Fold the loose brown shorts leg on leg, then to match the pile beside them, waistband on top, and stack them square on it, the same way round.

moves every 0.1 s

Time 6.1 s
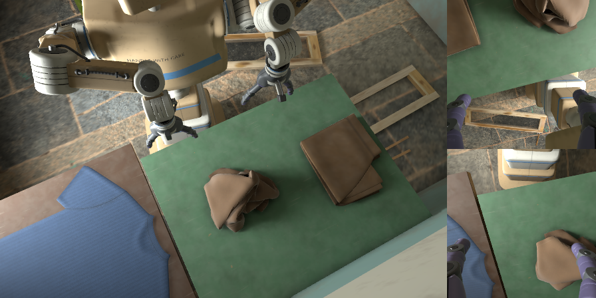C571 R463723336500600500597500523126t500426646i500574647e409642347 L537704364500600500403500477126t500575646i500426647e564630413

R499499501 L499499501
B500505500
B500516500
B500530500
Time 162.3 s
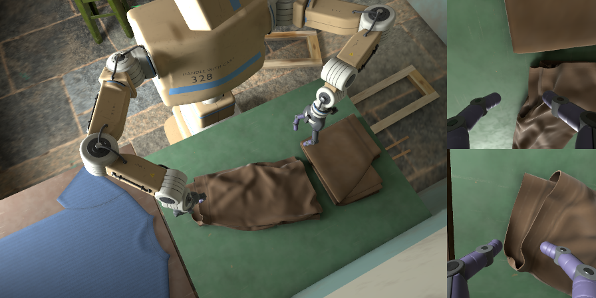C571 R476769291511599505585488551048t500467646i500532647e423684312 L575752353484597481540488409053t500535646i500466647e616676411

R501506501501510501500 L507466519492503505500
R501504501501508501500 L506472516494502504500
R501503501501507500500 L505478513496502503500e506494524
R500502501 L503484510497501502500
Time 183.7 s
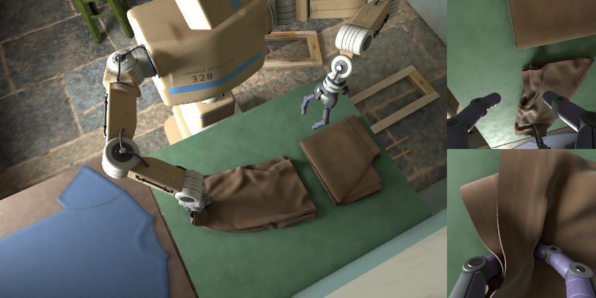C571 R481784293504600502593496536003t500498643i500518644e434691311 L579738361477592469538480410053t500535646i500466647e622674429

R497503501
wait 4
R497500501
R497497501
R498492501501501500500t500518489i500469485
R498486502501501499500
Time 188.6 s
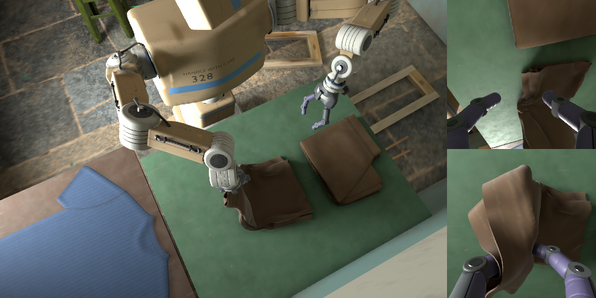C571 R512740302516598508592482535003t500498643i500517644e452664323 L579738361477592469538480410053t500535646i500466647e622673429

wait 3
R498499501
hold
hold
R499499501
R501498502
R504498504
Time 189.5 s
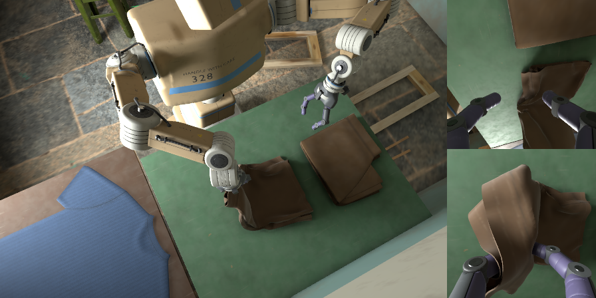C571 R513740302516598508592482535003t500498643i500517644e452664323 L579738361477592469538480410053t500535646i500466647e622674429

R507498505499501499500
R511498506499501498500
R514498507499501497500
R516498508498501497500
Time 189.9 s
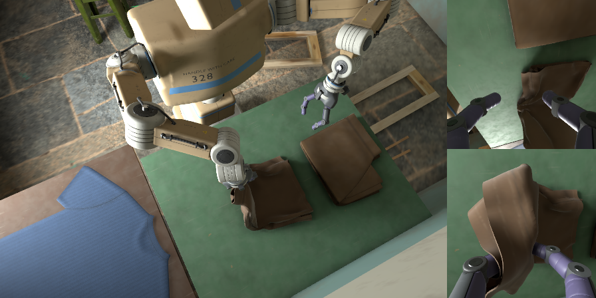C571 R519740305519598506592480534003t500498643i500517644e455665324 L579738361477592469538480410053t500535646i500466647e622673429

R518498509498501497500
R519498510499501497500
R520498509499501496500
R520498509499501496500
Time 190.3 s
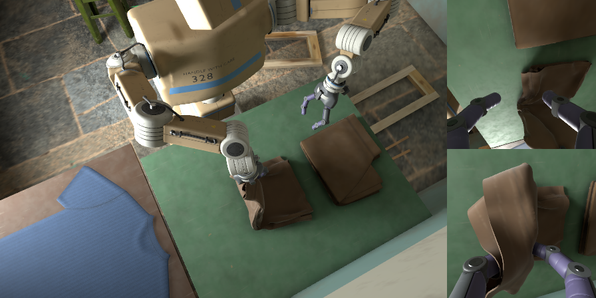C571 R528739309523597504591477533003t500499643i500517644e459666326 L579738361477592469538480410053t500535646i500466647e622673429

R518499509499500496500
R518500509499500496500
R519502509499500496500
R518505508499500495500
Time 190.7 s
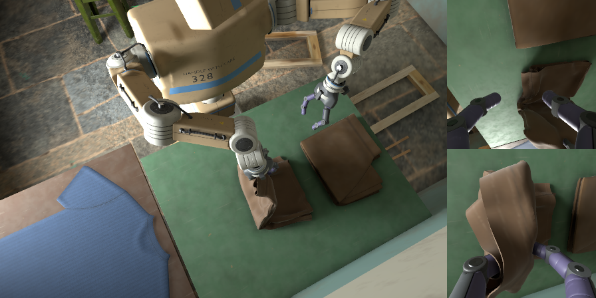C571 R538740312528596502590472533003t500499643i500518644e464668328 L579738361477592469538480410053t500535646i500466647e622673429

R518508508500500495500
R518510508500500495500
R518512508500500494500i500469484
R516514508500500494500
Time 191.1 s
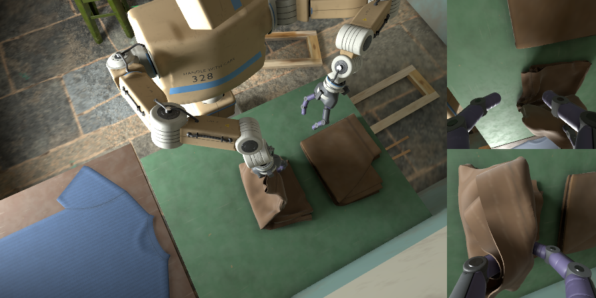C571 R546746315536593503588466533003t500499643i500518645e467673327 L579738361477592469538480410053t500535646i500466647e622673429

R515514507501500495500
R516514507501500496500
R515515507500500496500
R514514507499500496500
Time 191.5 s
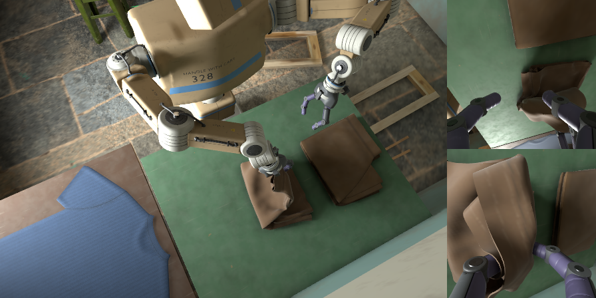C571 R553752317540592503586461533003t500499643i500518645e471679328 L579738361477592469538480410053t500535646i500466647e622673429

R513514507499500497500
R512515507500500497500
R511516506500500497500
R511517505500501497500
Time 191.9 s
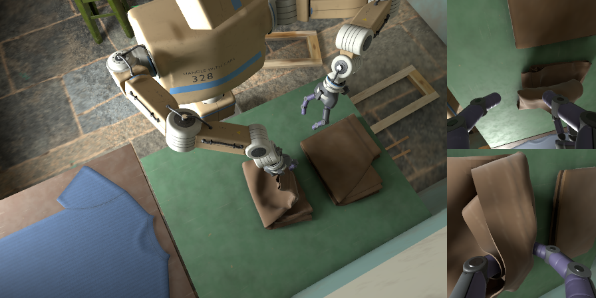C571 R560760320544590503584458533002t500499643i500518645e475685329 L579738361477592469538480410053t500535646i500466647e622673429

R511517506
R510518506499500498500
R509518505
R507516504500500498500t500518489
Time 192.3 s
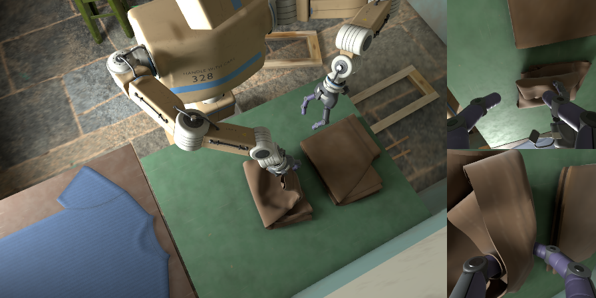C571 R565768322546589502584456533002t500499643i500518645e479692332 L579738361477592469538480410053t500535646i500466647e622673429

R506514504500500498500
R504511503
R503508503
R501505502
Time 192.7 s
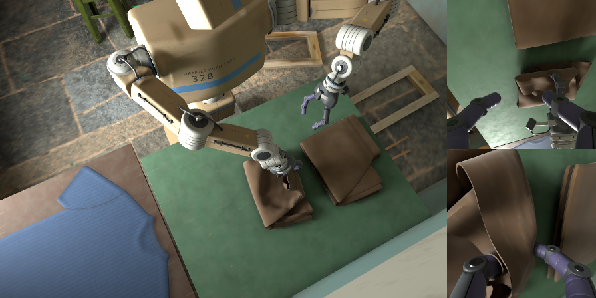C571 R568774323547588502583455533002t500499643i500518645e482696334 L579738361477592469538480410053t500535646i500466647e622673429

R500503502
hold
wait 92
Rt500512493i500474488
Rt500495500i500488497
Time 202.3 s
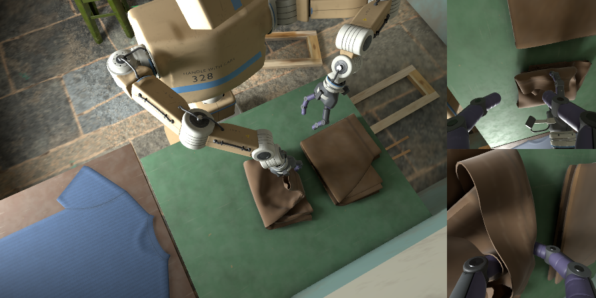C571 R568775323547588502583455533003t500499643i500518645e483697335 L579738361477592469538480410053t500535646i500466647e622673429

Rt500481503i500502501
Rt500479503i500506502
Rt500481502i500509502
Rt500491501
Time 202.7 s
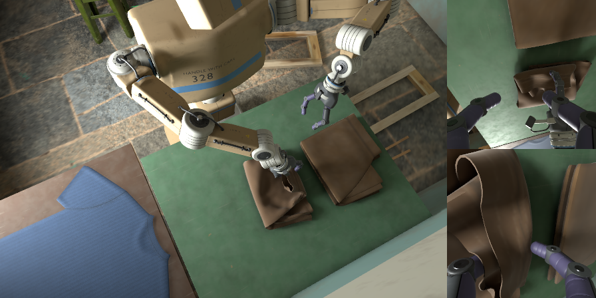C571 R568775323547588502583455533026t500478646i500521646e483697335 L579738361477592469538480410053t500535646i500466647e622673429

Rt500498500i500502500
Rt500502500
hold
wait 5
R498496501
